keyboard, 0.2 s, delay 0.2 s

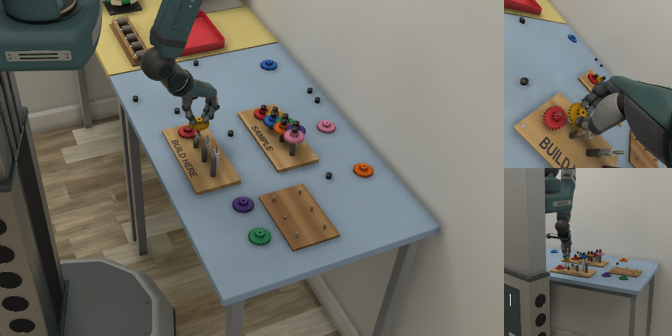R -74 1017 1300, 0 100 0, 84 0 55, 16, tips 16 30 124, 23 63 124, 7 58 125. Base. Camera 1096, 4 67 74, 100 -6 0

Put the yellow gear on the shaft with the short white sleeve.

> x15
